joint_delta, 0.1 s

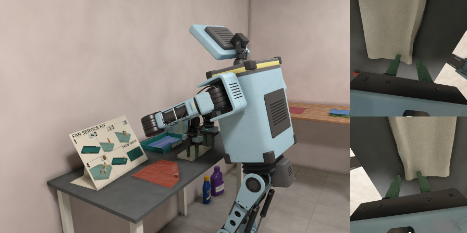R joints 79 36 -97 121 62 -83 -8, 322 -126 30, 0 -1 -100, 100 9 0, 42. L joints 79 29 -99 121 61 -85 10, 300 83 29, 0 1 -100, -100 -8 0, 43. Torso joints 492. Base. Camera -615 1290 635, 63 -74 -24, -77 -64 -4

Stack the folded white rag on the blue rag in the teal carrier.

R512502510510517489501500 L511502510509516490501500 B500500500
